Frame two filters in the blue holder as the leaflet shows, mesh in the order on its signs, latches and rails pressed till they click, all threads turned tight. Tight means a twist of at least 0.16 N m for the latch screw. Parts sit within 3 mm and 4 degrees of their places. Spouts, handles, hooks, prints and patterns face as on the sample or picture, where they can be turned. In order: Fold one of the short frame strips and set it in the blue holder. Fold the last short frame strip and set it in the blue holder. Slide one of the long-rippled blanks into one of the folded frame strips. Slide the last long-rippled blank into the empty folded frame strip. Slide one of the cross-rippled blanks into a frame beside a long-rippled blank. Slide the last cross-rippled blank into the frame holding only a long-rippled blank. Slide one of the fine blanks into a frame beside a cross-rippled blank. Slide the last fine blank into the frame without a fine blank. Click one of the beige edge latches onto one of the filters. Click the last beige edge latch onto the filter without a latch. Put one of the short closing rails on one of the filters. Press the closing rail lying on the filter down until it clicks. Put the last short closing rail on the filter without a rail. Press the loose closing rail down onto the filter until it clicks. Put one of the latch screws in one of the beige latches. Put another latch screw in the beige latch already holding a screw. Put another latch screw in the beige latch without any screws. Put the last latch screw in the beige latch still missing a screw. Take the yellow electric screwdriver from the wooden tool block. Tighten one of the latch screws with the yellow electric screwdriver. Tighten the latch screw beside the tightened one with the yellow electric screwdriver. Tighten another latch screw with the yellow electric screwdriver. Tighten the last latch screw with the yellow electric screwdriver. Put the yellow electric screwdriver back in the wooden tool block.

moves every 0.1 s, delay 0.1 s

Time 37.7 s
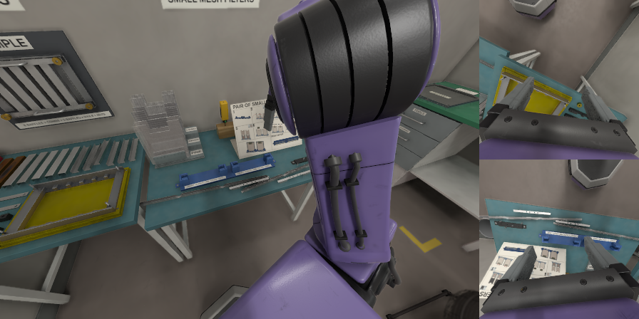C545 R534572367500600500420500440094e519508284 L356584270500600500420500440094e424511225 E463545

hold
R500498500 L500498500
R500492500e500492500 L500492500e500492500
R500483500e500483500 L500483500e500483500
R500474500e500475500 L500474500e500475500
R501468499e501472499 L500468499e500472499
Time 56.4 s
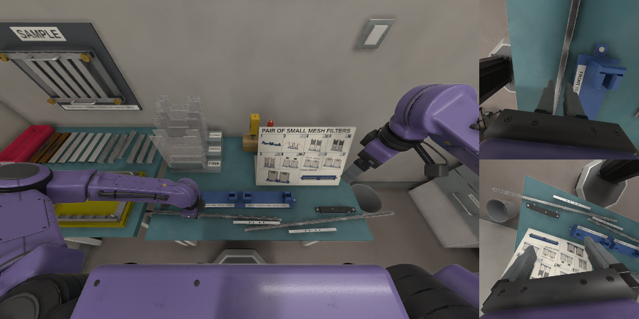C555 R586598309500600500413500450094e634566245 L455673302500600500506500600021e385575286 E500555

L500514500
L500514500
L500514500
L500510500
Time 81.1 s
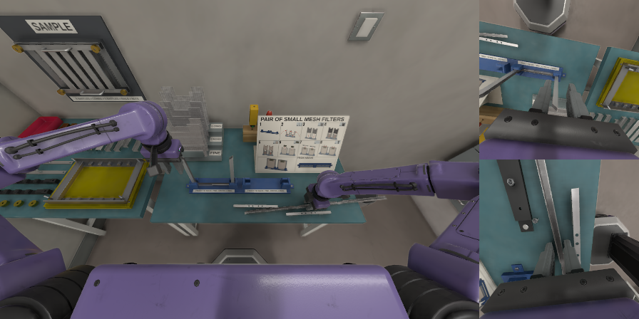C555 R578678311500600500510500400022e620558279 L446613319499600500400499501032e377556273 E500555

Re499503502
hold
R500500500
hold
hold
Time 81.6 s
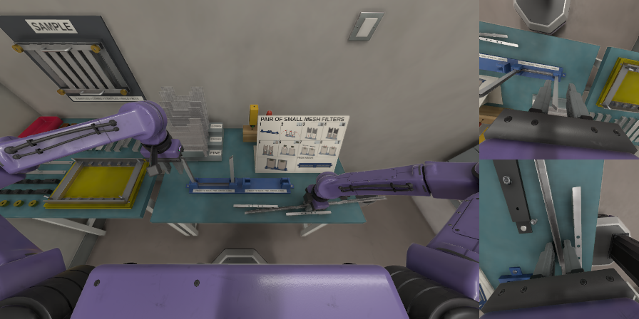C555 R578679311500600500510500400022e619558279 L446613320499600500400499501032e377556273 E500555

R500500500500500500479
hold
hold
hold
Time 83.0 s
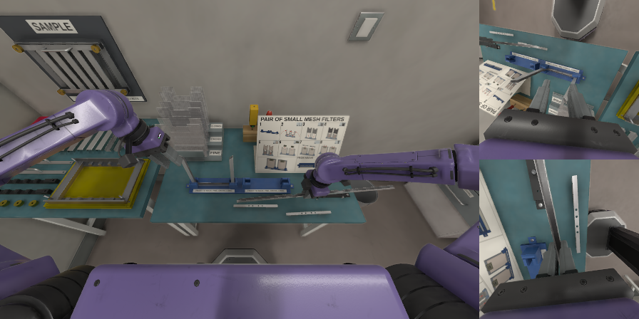C555 R568654316500600500508500400010e619546275 L449603320537593500407537501037e371561261 E500555

R460450516500502500500 L500477506500500475500
R460451516 L498478508500500475500
R460451517500502501500e475476509 L496480510500500476500
R460451518500502501500e476479508 L493482513500500476500
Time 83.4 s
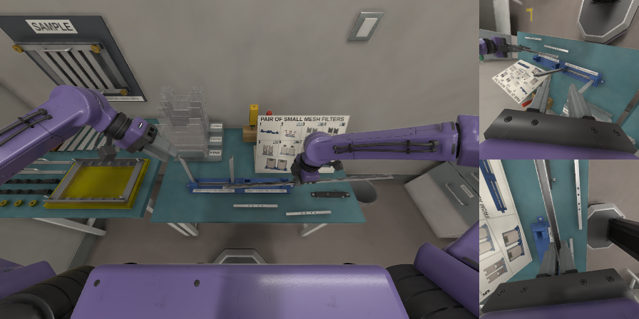C555 R553635322500600500505500400010e608534279 L448594323565576499424565501037e368565254 E500555

R460451517e475480507 L492486515500499476500
R460451517500502500500e472480507 L491489515500499475500
R460451517500502500500 L490492516500500475500
R460451517 L488494516500500475500
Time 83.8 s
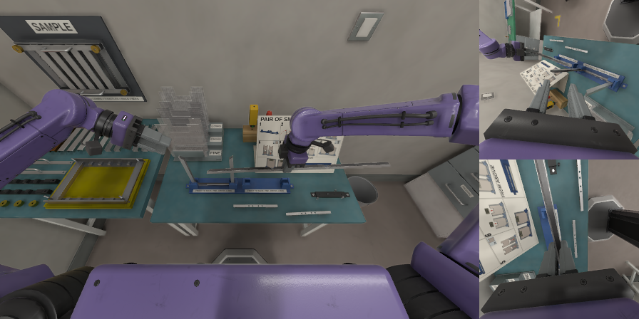C555 R541620327500600500503500400010e601528281 L446590327582558500442582500037e367567251 E500555

R460451517500502501500 L488496517500500475500
R460451518 L489498516500500476500
R460451517500502501500 L489500515500500476500
R462454516500502500500 L490504514500499476500
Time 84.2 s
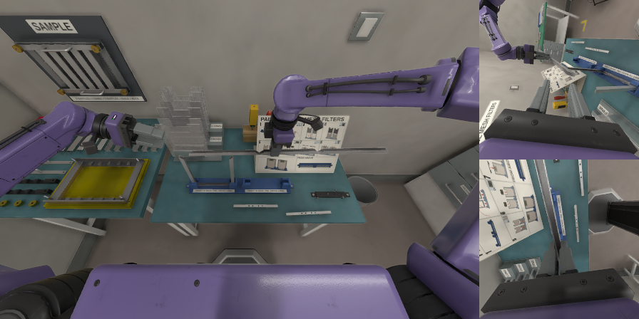C555 R526602334500600500501500400010e588521283 L442589333596529499471596501037e368569253 E500555

R473467511 L491508511500499475500
L495510508500499476500
L504508505500500483500
R501499500 L513504502
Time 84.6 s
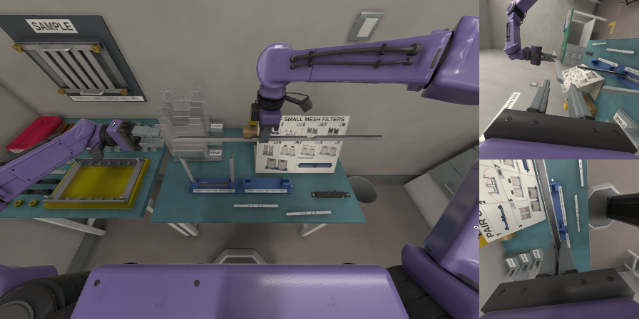C555 R519593337500600500500500400010e582518283 L439591336600505500495600500037e369570255 E500555

L514501500
hold
hold
hold
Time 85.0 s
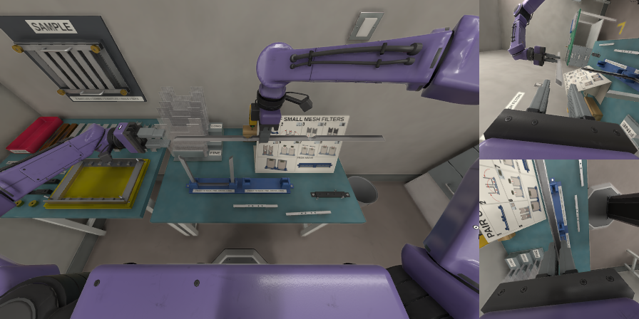C555 R519593337500600500500500400010e581518284 L443592337600500499500600500037e369571258 E500555

hold
hold
hold
L519500500
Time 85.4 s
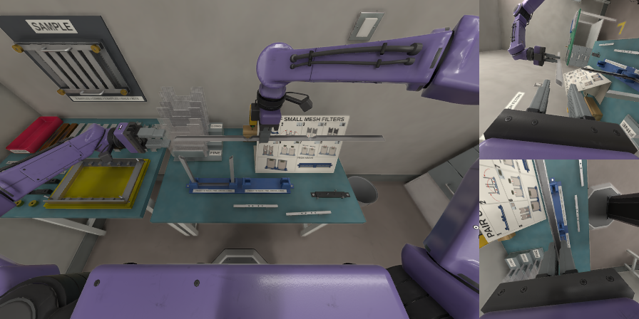C555 R519593337500600500500500400010e581518283 L443592337600500499500600500037e369571258 E500555

L537500501
L547500501
L544500501
L538500500
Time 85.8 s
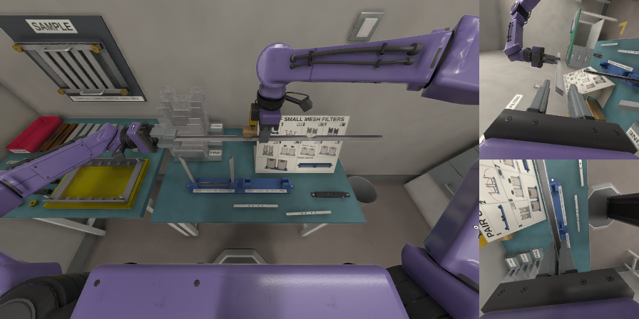C555 R519593337500600500500500400010e581518283 L454592337600500499500600500037e370571261 E500555

L531500500e505503510
L520500499
L510500500
hold
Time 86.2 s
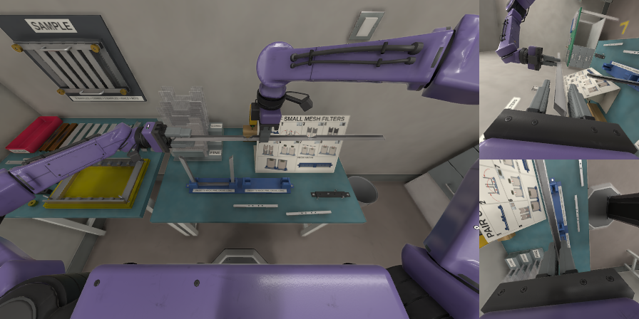C555 R519593337500600500500500400010e581518283 L464592337600500499500600500037e371571265 E500555

hold
hold
L500500500500500500464
hold
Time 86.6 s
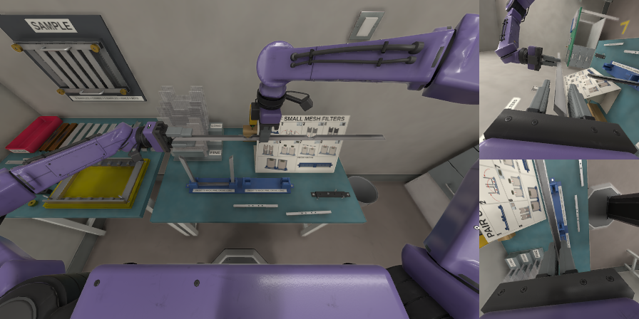C555 R519593337500600500500500400010e581518283 L464592337600500499500600500019e371571265 E500555

hold
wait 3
R500500500500500500530
hold
hold
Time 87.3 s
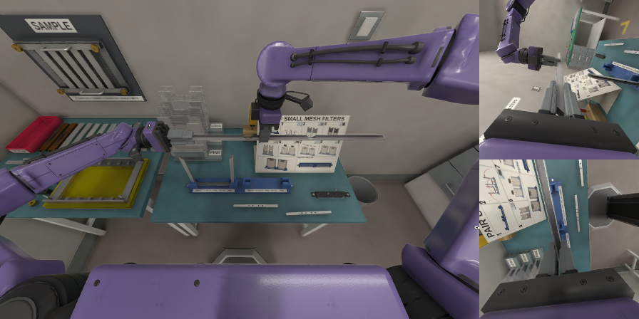C555 R519593337500600500500500400021e581518283 L464592337600500499500600500015e371571265 E500555

hold
R500495500
R500485500e502497499
R505478500500503503500
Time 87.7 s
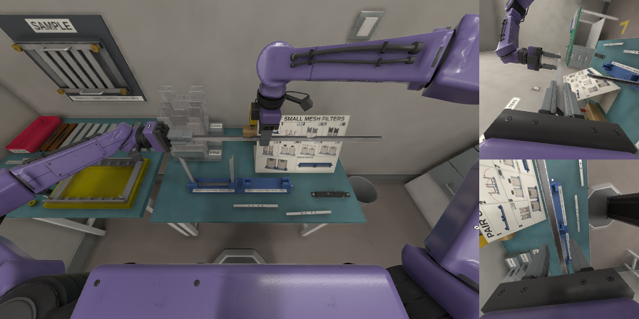C555 R519593337500600500500500400040e581518283 L464592337600501499499600500015e371571265 E500555

R515477498500508508500
R526481497499513513500
R533486496498515516500
R537489497497516517500
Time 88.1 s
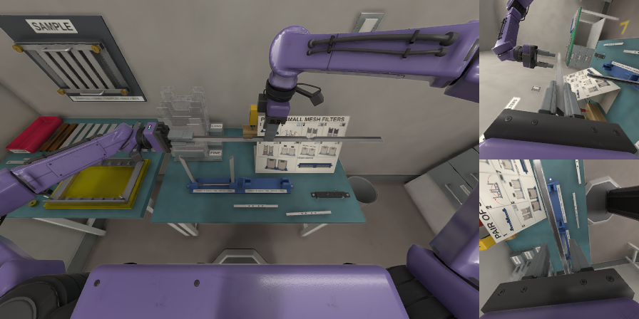C555 R523586336493600500492500400040e588518280 L464592337600500499500600500015e372571265 E500555

R537491497497516517500
R537493497496517516500
R536493496495516516500
R537494496494516516500e541527476
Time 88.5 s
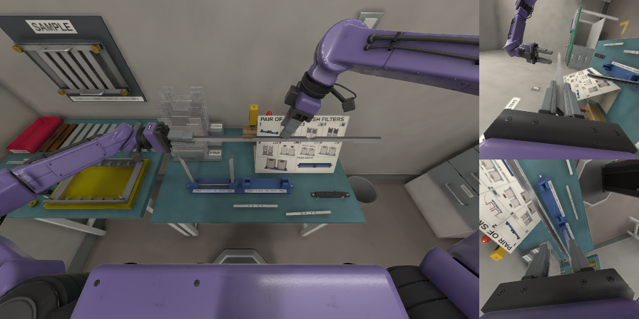C555 R535583335473596501474493404040e604523271 L464592337600501499499600500015e371571265 E500555

R538494496493515517500
R538494497492515517500
R537494497492514517500
R537494497491514516500
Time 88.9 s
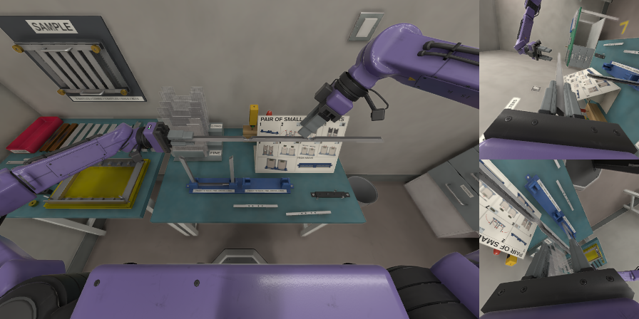C555 R548581334455589500460480411040e618532263 L464592337600501499499600500015e371571265 E500555

R537493496491514516500
R537493496490513516500e522537483
R538493497489513516500e520539484
R539494497488512516500
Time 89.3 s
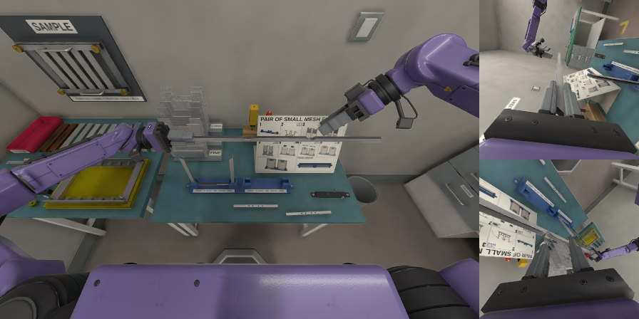C555 R562578333437577501451460422040e628547254 L464592337600501499499600500015e372571265 E500555

R539493497488512517500
R538493496488511517500e510529488
R538492496487510517500e508527488
R538494496486510516500
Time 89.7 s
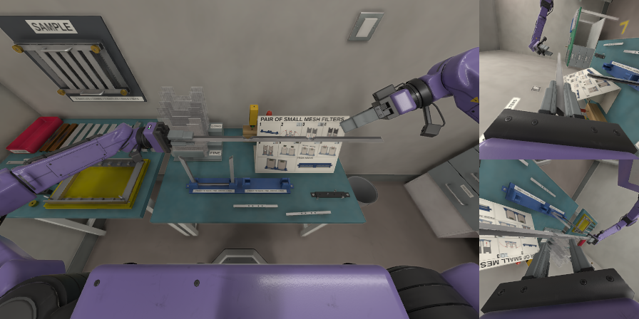C555 R575576332423563501451441436040e632557250 L464592337600501499499600500015e371571265 E500555

R539495497486509516500
R539497497486508516500
R539499497485508517500
R538502497485507517500
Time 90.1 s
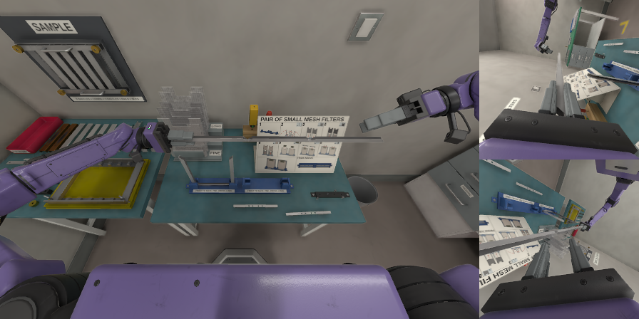C555 R587574331413549500457425450040e633561248 L464592337600501499499600500015e371571265 E500555

R537507497484506517500
R535512497485505516500
R532518497484505516500
R528523498484504516500
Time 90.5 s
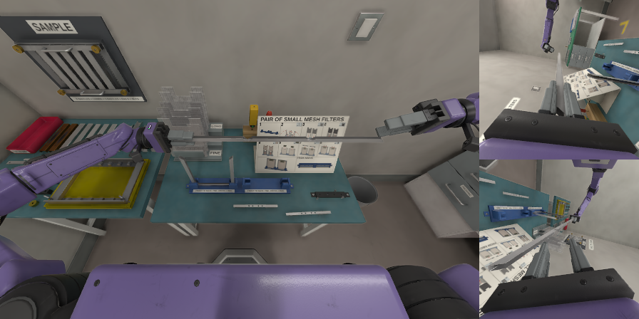C555 R599576330405531500470410468040e633563248 L464592337600501499499600500015e371571265 E500555

R522528498484503517500
R516532499484502517500
R510535499483502517500
R506530500486501513500
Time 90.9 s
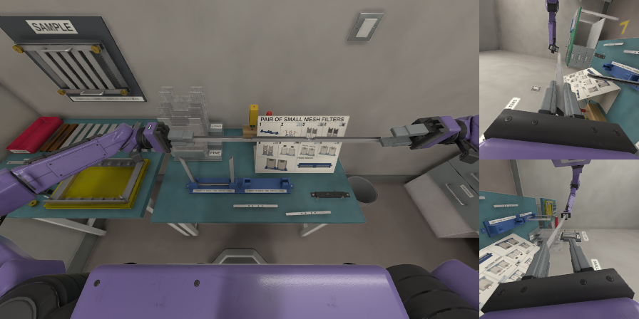C555 R608586329400510500490401489040e632563254 L464592337600501499499600500015e371571265 E500555

R503519500491501508500
hold
hold
hold
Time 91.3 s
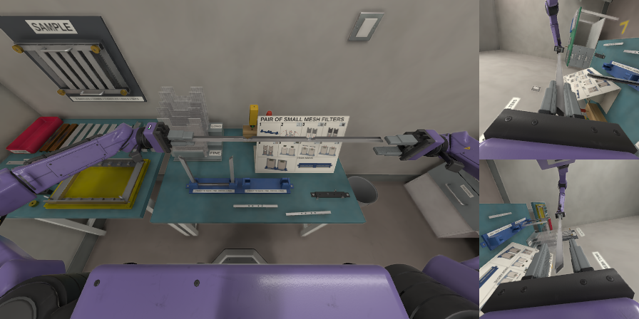C555 R609593329400500500500400500040e631564257 L464592337600501499499600500015e371571265 E500555

hold
R488501510
R477502519
R470502523
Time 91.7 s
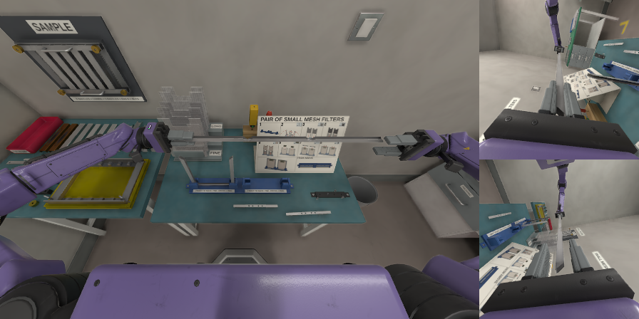C555 R609593330400500501500400500040e631564257 L464592337600501499499600500015e371571265 E500555

R473501519 L499500500
R483500512
R492500505
hold
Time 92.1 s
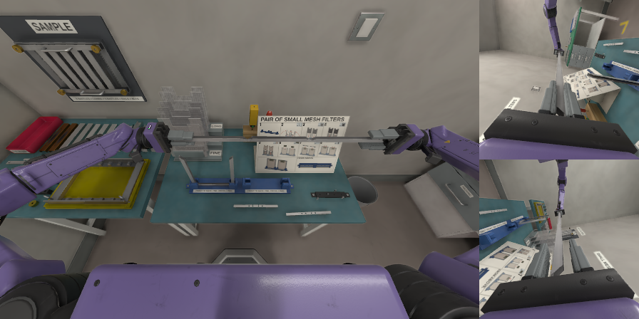C555 R600593336400500500500400500040e629562263 L464593337600501499499600500015e372571265 E500555

hold
hold
hold
R500499499500500500460
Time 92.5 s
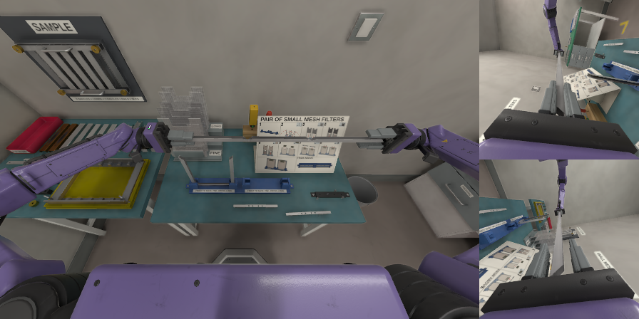C555 R599593337400500500500400500040e629561263 L464592337600501499499600500015e371571265 E500555

hold
hold
R500500500
hold
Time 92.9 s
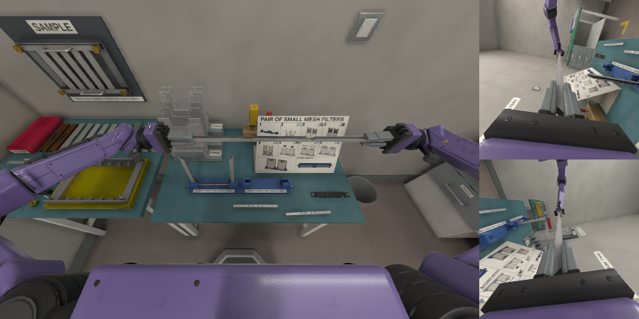C555 R599593336400500500500400500015e629562263 L464592337600500499500600500015e371571265 E500555

hold
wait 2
R499490500500500493500 L501490500500500506500
R498480500500500486500 L502480500500500513500
R496472500500500480500 L504472500500500519500
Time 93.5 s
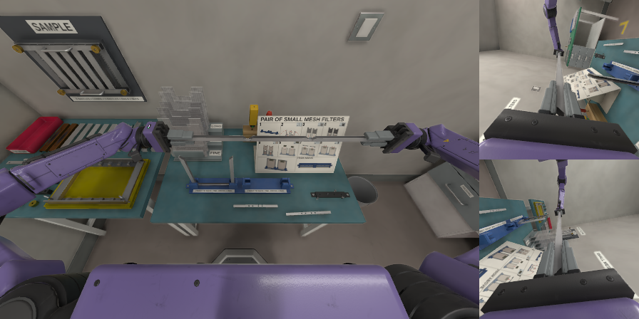C555 R599592336400502500498400500015e629561262 L464591337600502499498600500015e371571265 E500555

R493469499501500478500 L506472499500500523500
R491469500501500479500 L508473499500500525500
R490470500500500480500 L510474500500500526500e505480508
R488471501500500481500 L513476501500500526500
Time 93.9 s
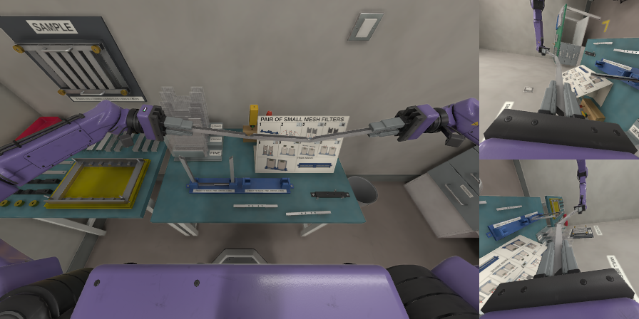C555 R597581337405531501469405500015e630555255 L466579337597524500476597500015e371564264 E500555

R487475500500500481500 L514480500500500526500
R484486499500499481500 L515491500500500526500
R482499499500499482500 L516503500500500526500
R481510499500499482500e499495498 L518514500500500526500
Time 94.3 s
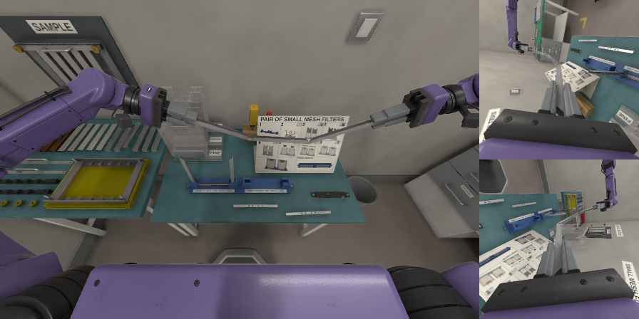C555 R593576337415553501447415500015e629549253 L471574337588548500452588500015e374557269 E500555

R479515500500499482500e500500500 L520518501500500525500
R478517500500499482500e500502501 L522521500500501525500
R477518499500499482500e499500503 L523522500500501525500
R475519499500499482500e498498505 L524523499501501525500
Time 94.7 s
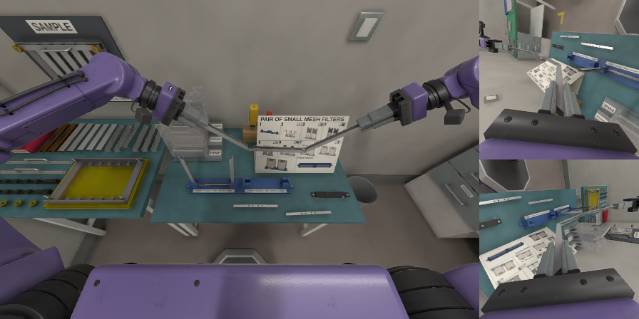C555 R586581337430572501428430500015e629548253 L477580337573568500432573499015e380549276 E500555

R474520499500499482500e496493507 L524525499501501524500
R473522499499499482500e494489509 L525526499500501524500
R472523499499499482500 L526528500500501523500
R471526499500499481500 L528529500500501523500
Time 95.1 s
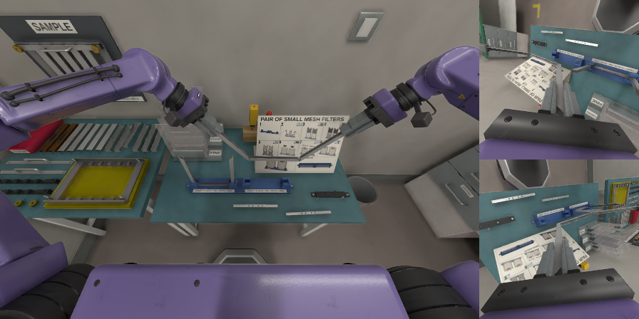C555 R578589337449586500414449501015e627545255 L486588337554584499416554500015e391541284 E500555

R471527500500499481500 L529531500501501523500
R470528500500500482500 L529532500501500523500
R470530499500500482500 L529534499501500523500e560482524
R470532499500499482500 L530535499500500523500e564487523
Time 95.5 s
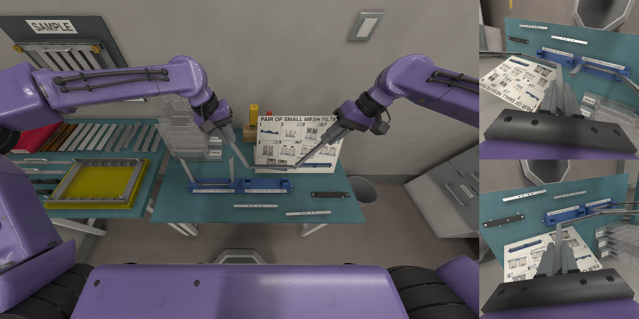C555 R569597337468595500405468501015e623538260 L494596337535594499406535500015e403534290 E500555

R469534499500499481500 L531537500501501523500e568493521
R469536500500499481500 L531539500501501523500
R470536500500499482500 L529540500501501521500
R479532500500499487500 L521536499501500515500
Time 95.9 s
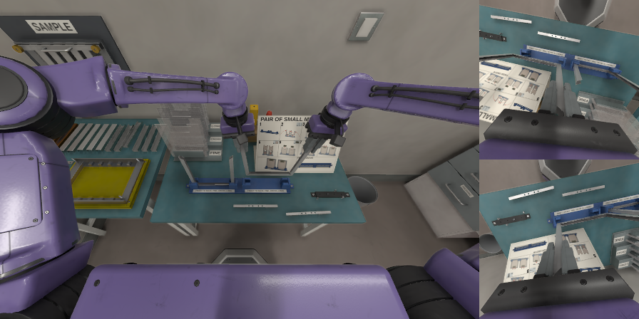C555 R559609337491600500400491501015e612529270 L504608337511599499401511500015e425531297 E500555

R489525499 L511529499501500509500
R496515499 L504518499
hold
R499501499
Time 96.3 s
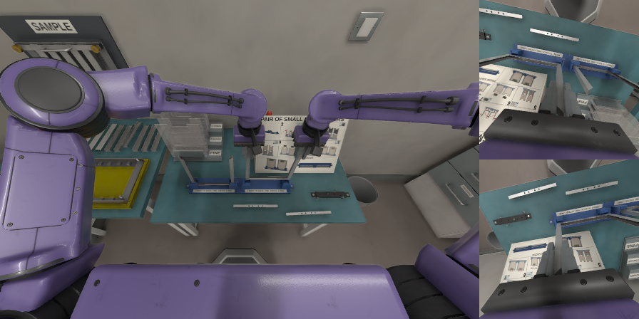C555 R555617337500600501400500500015e603526277 L508617337502600499400502500015e438533299 E500555

hold
hold
R500503500 L500506500
R500509500500500501500 L500511500
R500517500 L500519500e503510506
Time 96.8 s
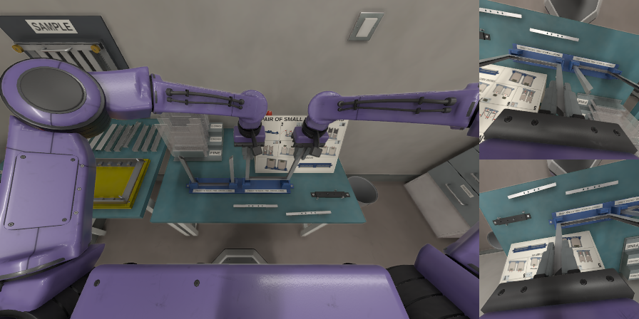C555 R555618337500600501400500500015e602527278 L508618337502600500400502500015e438534300 E500555

R500523500 L500526500
R499530500500500500500 L500533500
R498533500 L501537500500500502500
R499530500 L501533500
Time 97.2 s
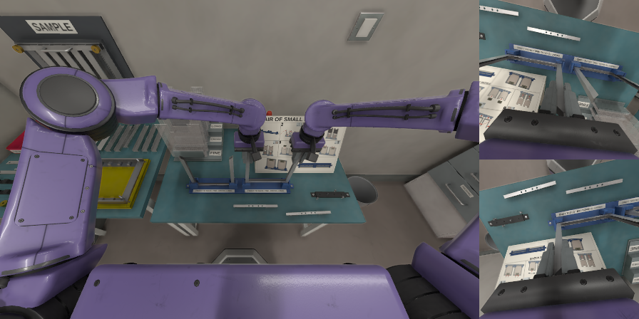C555 R555625337500600501400500500015e602529281 L508625337501600500400501500015e439537302 E500555

R499521500500500499500 L502524500
R499511500 L501514500
hold
hold
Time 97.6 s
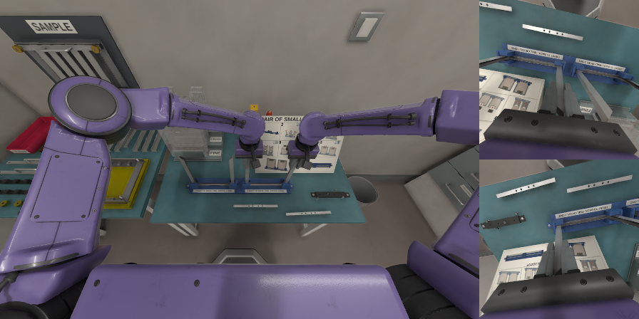C555 R555634337500600501400500500015e600531285 L509634337500600500400500500015e442541304 E500555

L500503500500500501500
hold
hold
R499501500500500500517 L500503500500500501517
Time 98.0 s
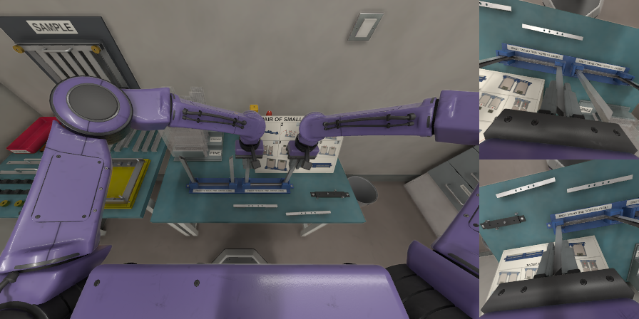C555 R555634337500600501400500500015e600531285 L509634337500600500400500500015e442541304 E500555

hold
hold
hold
R500489500 L500488500e497497499
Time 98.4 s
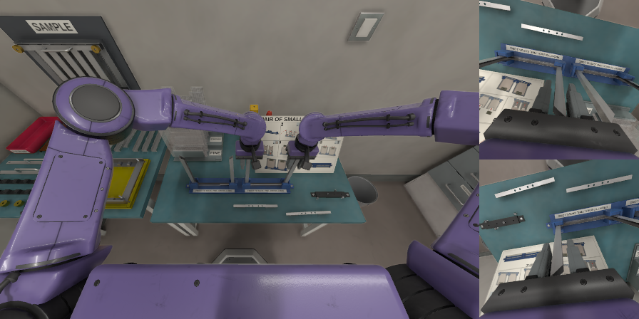C555 R554634337500600501400500500032e600531284 L509635337500600500400500500032e442541304 E500555

R500469499 L500468499e493487494
R500450500 L500450500e491479490
R500440499 L500440499e491474487
R500448499 L500448499
